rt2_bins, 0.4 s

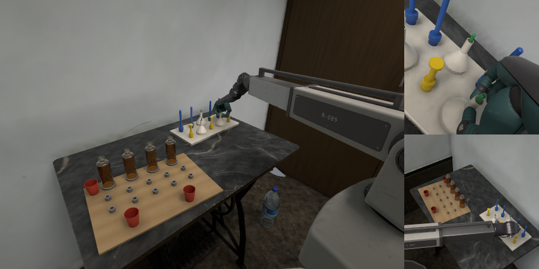R 836 -54 59, -11 10 -99, 87 48 -5, 0, tips 18 35 104, 19 59 104, 7 32 73, -8 29 68, -16 31 59. Base. Camera -5 488 499, 78 -40 -48, -45 -89 1

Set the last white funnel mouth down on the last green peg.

0 128 128 127 128 128 128 254 128 125 130 127 133 130 128 128 128 127 128 129 128 128 128 128 128 128
